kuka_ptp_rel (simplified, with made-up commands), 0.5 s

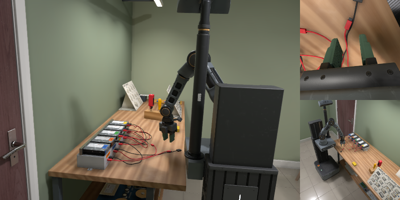R joints -59 28 127 -21 27 112, 269 286 95, 14 -10 -99, -56 -83 0, 37. Torso joints 548. Base. Camera -1046 283 598, 98 9 -20, 10 -99 3

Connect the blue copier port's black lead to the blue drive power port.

PTP_REL {A1 10.13, A2 6.06, A3 -0.01, A4 -4.22, A5 -4.86, A6 11.09}
